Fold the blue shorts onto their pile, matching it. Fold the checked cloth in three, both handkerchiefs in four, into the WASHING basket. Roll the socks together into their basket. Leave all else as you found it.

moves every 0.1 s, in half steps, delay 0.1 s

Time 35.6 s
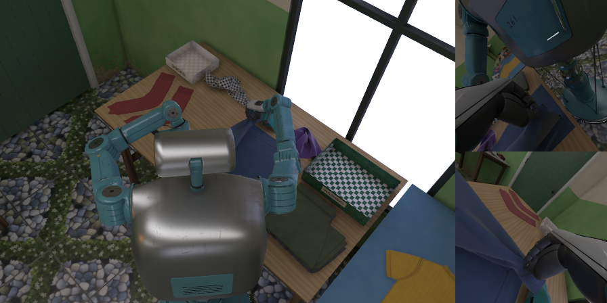C555 R535852547494600506429491570000t516543622i520557625m505558624e560808459 L471827475500600501426500568000t517456623i522442625m504448623e396791458

hold
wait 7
L498496501
L496492502
R497498499 L494488505
L492484506
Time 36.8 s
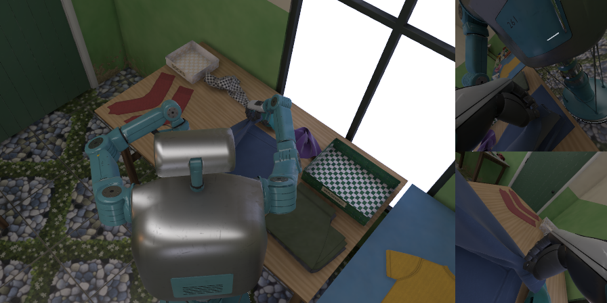C555 R535852547494600507429491570000t516543622i520557625m505558624e560808459 L470827475500600501426500568000t517456623i522442625m504448623e396791459

R496498500 L490482507
R496498500 L490480507
R496496500 L490480507
L490480507
R497498499 L490482507
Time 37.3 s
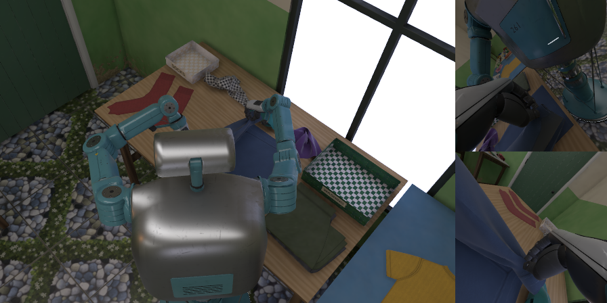C555 R534852547494600507429491570000t516543622i520557625m505558624e560809459 L468821477500600501426500568000t517456623i522442625m504448623e394788459

R497498499 L492484506498500501500
R498498501 L494486505e496486502
R498498501 L495490504e496488502
hold
L498498501
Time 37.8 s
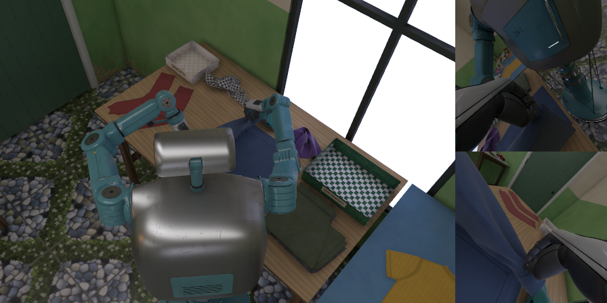C555 R534851547494600507429491570000t516543622i520557625m505558624e559808459 L466818479500600500426500568000t517456623i522442625m504448623e394786460

hold
hold
hold
hold
hold
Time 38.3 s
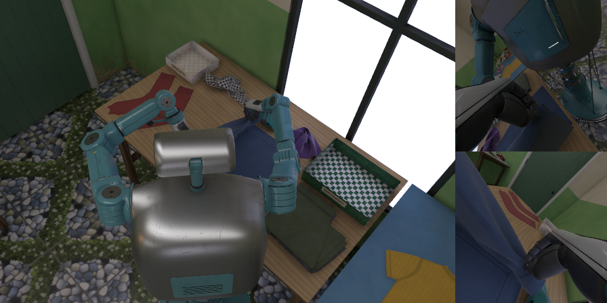C555 R534851547494600507429491570000t516543622i520557625m505558624e559808459 L466818479500600500426500568000t517456623i522442625m504448623e394786460

hold
hold
hold
hold
hold
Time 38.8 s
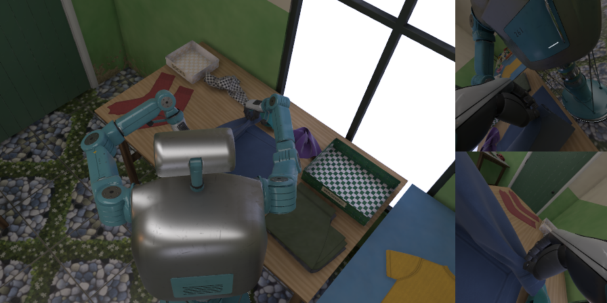C555 R534851547494600507429491570000t516543622i520557625m505558624e559808459 L466818479500600500426500568000t517456623i522442625m504448623e394786460

hold
hold
hold
hold
hold
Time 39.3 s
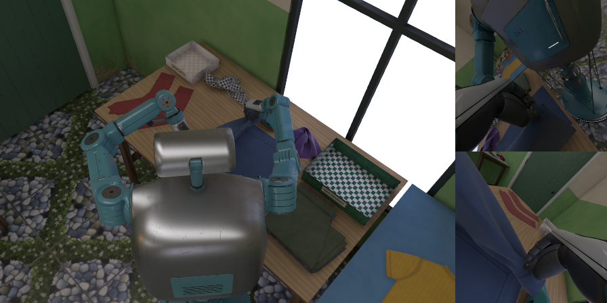C555 R534851547494600507429491570000t516543622i520557625m505558624e559808459 L466818479500600500426500568000t517456623i522442625m504448623e394786460

hold
hold
R504504498501500502500 L502500495
R506508495 L507500490
R509510491503500503500 L512502483
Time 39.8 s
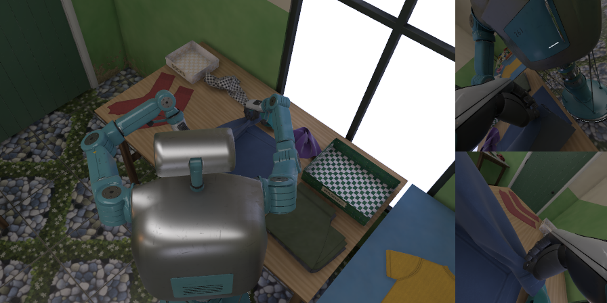C555 R534852547493600507429490570000t516543622i520557625m505558624e560809458 L466818478500600500426500568000t517456623i522442625m504448623e394786460

R512512488504498505500 L519506478503500501500
R516512486504498505500 L527514472
R516510486505496506500 L532520470503500503500
R516512486505496506500 L534524469
R516514486505496506500 L530526471502500504500
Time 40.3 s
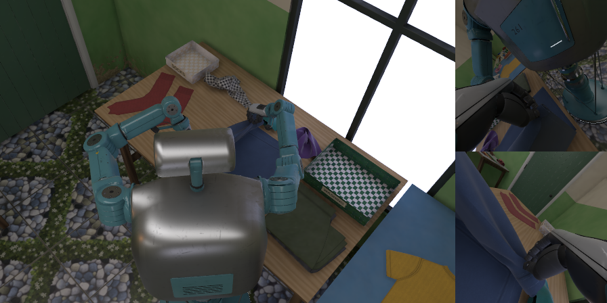C555 R537854544488599511428484567000t516543622i520557625m505558624e563813453 L473821472498600502426497568000t517456623i522442625m504448623e397789460

R514512487504498505500 L530528471503500503500
R514514487504498505500 L529528471503500503500
R514514487505498506500 L527528472503500503500
R516514488507498506500 L528530474503500503500
R516514488507498506500 L526532475503500503500
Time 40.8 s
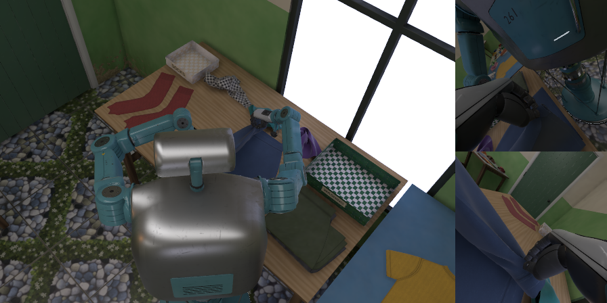C555 R541858541484598514427478565000t516544622i520557625m505558624e565816450 L479828465495600504427493568000t517456623i522443625m504448623e401792460

R516514486505500506500 L526534475502500504500
R514516487505500506500 L526534475503500503500
R515514489505498506500 L526536475503500503500
R515516489504498505500 L524536476503500503500
R513514490504498505500 L525536478503500503500
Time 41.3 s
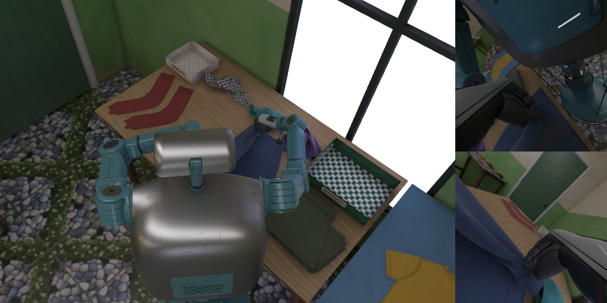C555 R545862537477595520428470563000t516544622i520557625m505558624e567819445 L487839458492599508427489567000t517456623i522443625m504448623e408798459

R512516488505498506500 L525534478503500503500e522510499
R512514488505498506500 L525534478503500503500
R511514491504498505500 L525534478
R512514492504498505500 L525536478503500501500
R511514491503498505500 L523536478503500503500
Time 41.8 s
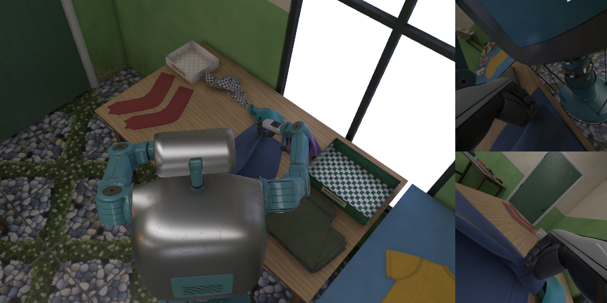C555 R548866535473593523429464560000t516544622i520557625m505558624e568820442 L494848452489599510427485567000t517456623i522443625m504448623e414801458

R509514491503498505500 L524536476
R509514491504498505500 L525536478502500504500
R509512491504498505500 L523536478503500503500
R512512492504498505500 L521536479
R510512493 L523538478503500501500
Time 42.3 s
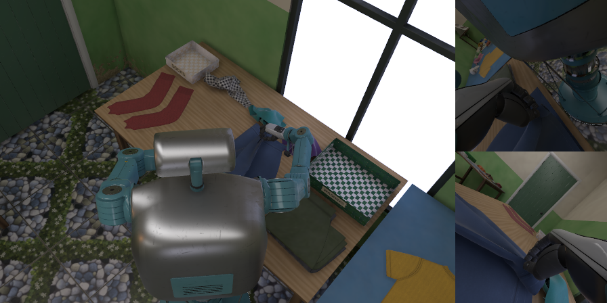C555 R550869532468591526429458557000t516544622i520557625m505558624e569821442 L500858446486598513428481567000t517456623i522443625m504448623e421806455

R510512493504498505500 L523538478502500504500
R510514493504498505500 L523538478503500503500
R508514494504498505500t504531482 L523538478503500503500e526526479
R508512494503498505500 L522538481e524532471
R508512494503498505500 L519536480503500501500e522530472
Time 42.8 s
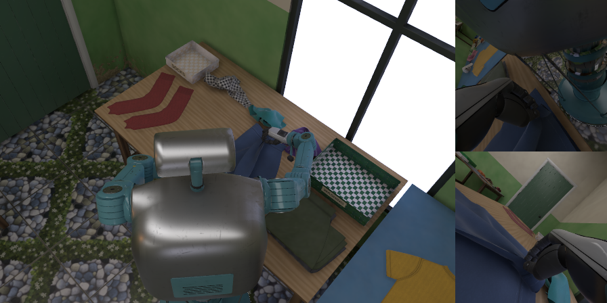C555 R552872531464589529430454555000t516544622i520557625m505558624e569820442 L505867441484598515428478566000t517456623i522443625m504448623e427810452

R506510495503500503500 L518532483503500501500e521526473
R505508496503500501500 L516528486e519524474
R504506498503498501500 L510520489501500502500e514518478
L504510494e508510488
R502502499
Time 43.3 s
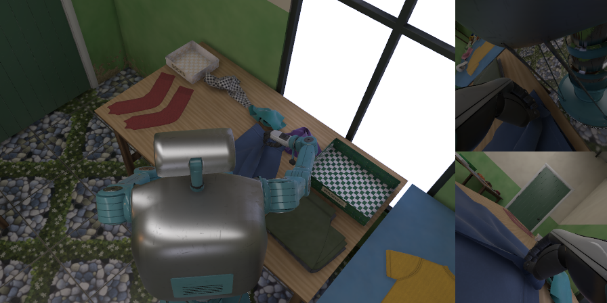C555 R554875530461587531431450552000t516544622i520557625m505558624e569818445 L510875437482597516429476566000t517456623i522443625m504448623e433817444

L500500500
hold
Rt504529484i500477489m500490495
Rt503524488i500481491m500492496 Lt502476488i498521491m500506497
Rt503522490i500482493 Lt499494497i499509497m500499500
Rt502515494i500486495m500494498 Lt499507502i501501500m500495502
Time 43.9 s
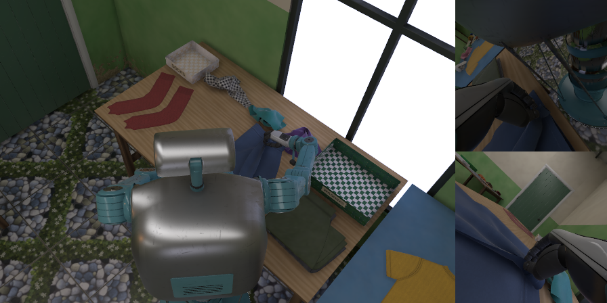C555 R554875529461587530431450552000t517543622i523557625m505558624e569819444 L510876437482597516429476566000t516456623i517442626m504448623e433817444

Rt499503499i498494498m500498500 Lt499509502i504500500m500494502
Rt498494502i499500500m499500501 Lt498509502m500494502
Rt498491501i500503500m500502500 Li500498500
Rt498489501i500505500m500504500 L502500499t499504500i500497500m500497500
R502498499t499493500i500504500 Lm500498500
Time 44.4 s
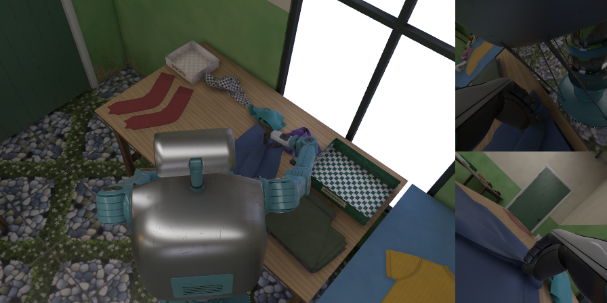C555 R554875529461587531431450552009t515535624i521559625m504559625e569818444 L510876437482597516429476566011t515466625i521441625m504441625e433817444

Rt500497500 Lt500501500
Rt500498500i500503500m500503500 Lt500501500i500498500m500498500
L500498500t500502500i500497500m500497500
Rt500497500i500503500m500503500 L502496499i500498500m500498500
R501498497t500496500i500503500m500504500 Lt500505500i500495500m500495500
R503496497i500503500 L503498497t500502500i500498500m500498500
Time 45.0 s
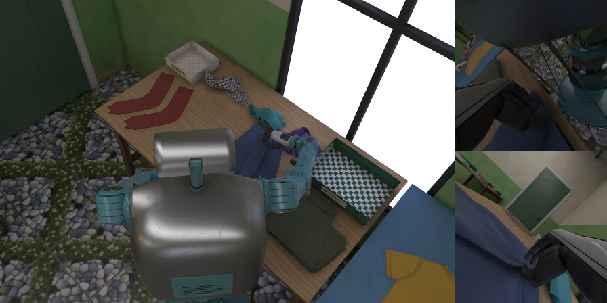C555 R554875529461587530431450552019t515530624i521564625m504564625e569819444 L510875437482597516429476566017t515469625i521437625m504437625e433817444

R504496498t501495500i500504500m500505500 L503496497t500506500i500494500m500494500
R504494498m500503500 L505496496t500502500i500499500m500499500
R509490491497500499500t500495500i500505500m500504500 L510492493499500498500t500506500i500494500m500494500
R515486484496500495500i500503500 L516486486496500495500t500501500i500499500m500499500
R521480475495500494500t500496500i500505500m500504500 L525480478495500494500t500506500i500494500m500494500
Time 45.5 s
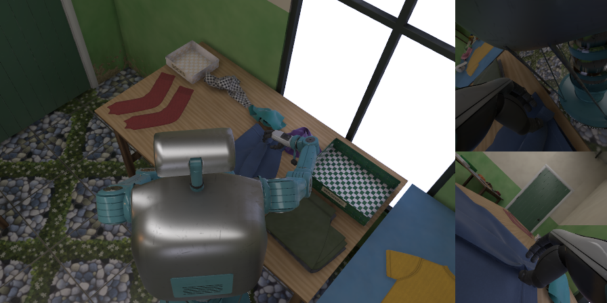C555 R556873528461587529430452553031t515524624i521570625m504570625e571820440 L512874435483597516428477566029t515475625i521431625m504431625e434817444

R525472469494500492500i500503500 L529476476495500494500t500502500i500499500m500499500
R525470469491502491500t500496500i500504500m500504500 L523472483495498494500t500506500i500495500m500495500
R522468470491502491500 L514472491495498494500t501501500i500499500m500499500
R516468473491502489500t500496500i500503500m500504500 L506474499495496494500t501505500i500495500m500495500
R512468474491504489500 L505474502493496494500t500501500i500499500m500499500
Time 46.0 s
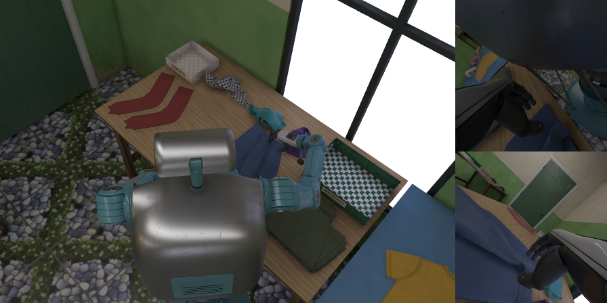C555 R562865520470592524427461557041t515519624i521575625m504575625e578823429 L518867431489599511427485566038t515480625i521427626m504427625e436817444

R508466474491506489500t500496500i500503500m500503500 L506472504492496493500t500505500i500495500m500495500
R507466472490504487500i500503500m500502500 L504472505494494492500t500502500i500499500m500499500
R505464473488504488500t500497500i500503500m500503500 L504472505494494492500t500505500i500496500m500496500
R504462474489504490500t500498500i500503500 L505472506494496492500t500502500i500499500m500499500e491488515
R500464476491504489500t500497500m500503500 L505472506495496494500t500504500i500496500m500496500e492482521
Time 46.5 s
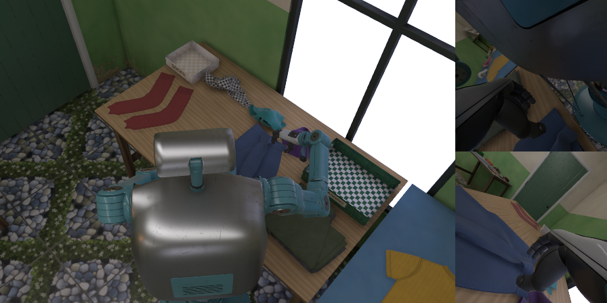C555 R565856512482597516427476563049t515515624i521579625m504579625e584822422 L519859432496600504423494563047t515484625i522422626m504422626e434816446

R499466478491504489500i500502500 L504474505495496494500t500501500i500498500m500498500e493484519
R498472481492504493500i500502500e522486490 L503478503496496495500t500503500i500497500m500497500e493486514
R498478486495502494500m500501500 L502484504497498497500e495486513
L502492504
L501498502
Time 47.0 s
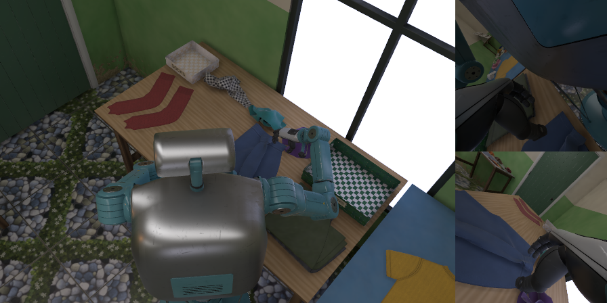C555 R565849507490599510427486567054t515512624i521582625m504582625e589819420 L520854433500600501421500561054t515488625i522419626m504419626e433812449

R500500500
hold
R498500501498502501500t501498500i500501500m500501500
R494502505498506501500
R486502513498510501500t500497500i500502500m500502500
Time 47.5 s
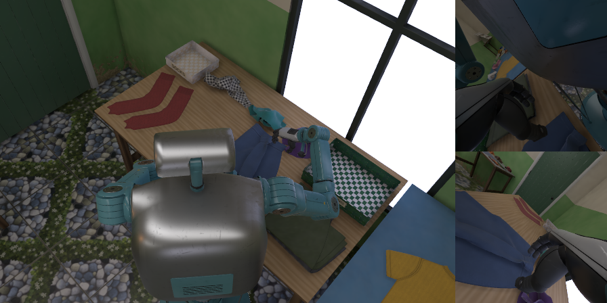C555 R564849508490599509428487568056t515511624i521582625m504582625e589819420 L520854433500600500421500561055t515488625i522419626m504418626e433812449

R478504519497518499500i500502500m500502500
R473506523497524497500i500502500m500502500
R470510525497526497500t500497500i500503500m500504500
R469510528497528499500t500498500i500502500m500502500
R468512526497530497500t500495500i500504500m500504500
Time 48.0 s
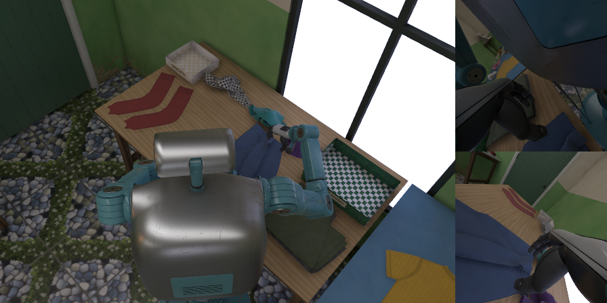C555 R558851514493599508444490582063t515508624i521586625m504586625e583822423 L520854433500600500421500561055t515488625i522419626m504418626e433812449

R470512525497530497500t500498500i500502500m500501500
R471512524497530499500t500495500i500505500m500505500
R471514524496528500500t500499500i500501500m500502500
R471516524497528497500t500495500i500505500m500506500
R473516523497530497500t500499500i500501500m500501500
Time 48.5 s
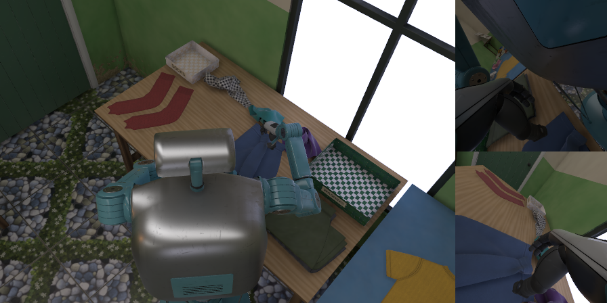C555 R550855520496600505468494595071t515504624i521590625m504590625e574826428 L520854433500600500421500561055t515488625i522419626m504418626e433812449

R474516521497530497500t500494500i500506500m500505500
R476518520497530497500t500498500i500501500m500501500
R477520517495528498500t500494500i500506500m500506500
R477518517495528498500t500499500i500501500m500502500
R479518516497530497500t500494500i500506500m500506500
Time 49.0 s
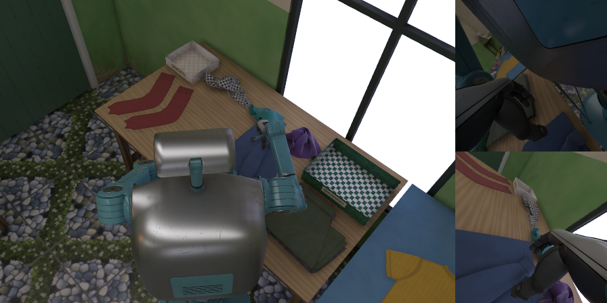C555 R544859525499600501492498600083t515498624i521596625m504596625e564829432 L520854433500600500421500561055t515488625i522419626m504418626e433812449

R479520516499530498500t500498500i500501500m500501500
R481522515500530500500t500495500i500505500m500505500
R479524516500528500500t500498500i500502500m500502500e466500511
R478526515502528499500t500496500i500505500m500505500e477496513
R482528513502530499500t500498500i500501500m500502500e484494514
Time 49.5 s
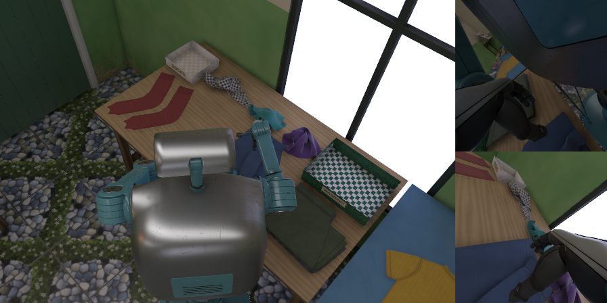C555 R538865529500600501522500597094t515492624i522602625m504601625e553829436 L520854433500600500421500561055t515488625i522419626m504418626e433812449

R485528511502530499500t501496499i500503499m500504500e485494516
R487528510502528499500t501499500i499501500m500502500e488494517
R492530506502524499500t501497499i500503499m500504500e495494513
R496530502500520500500e501492513
R502530499500512500500i500501500e508494507
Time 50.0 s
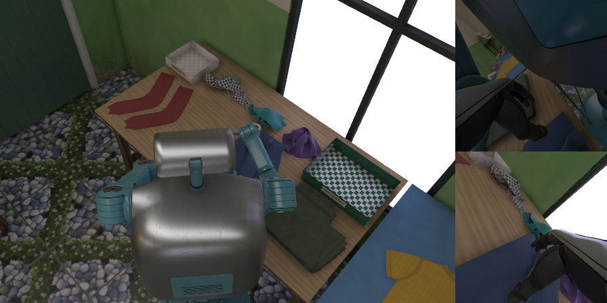C555 R535873532501600502544498590096t516489623i521605625m504605625e550828439 L520854433500600500421500561055t515488625i522419626m504418626e433812449

R504530498500506500500e507498501
R505524496
R505514496
R508506494
R509502491500498500500
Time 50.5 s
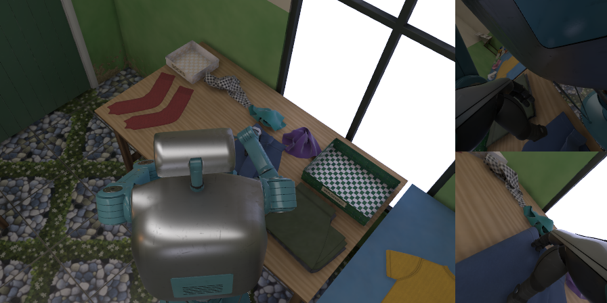C555 R537878531501600501547498588096t516488623i521606624m504607625e552828440 L520854433500600500421500561055t515488625i522419626m504418626e433812449

R510500489500496500500
R511500486500496500500
R515500484
R518500481500498500500
R519500480500496500500
